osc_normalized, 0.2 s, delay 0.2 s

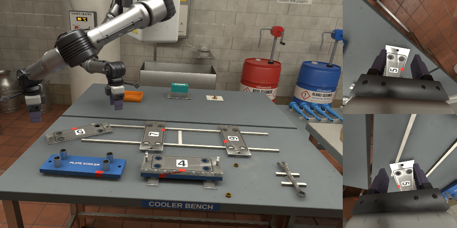R 185 71 124, -1 -2 -100, -8 100 -2, 59. L 537 98 121, 2 -2 -100, 8 -100 2, 59. Base. Camera 466 1281 606, -40 -83 -39, -91 41 5

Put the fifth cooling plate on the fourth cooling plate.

[0.000, -0.003, -0.164, 0.000, 0.000, 0.000, -0.26, -0.002, 0.003, -0.165, 0.000, 0.000, 0.000, -0.26, 0.000, 0.000, 0.000]
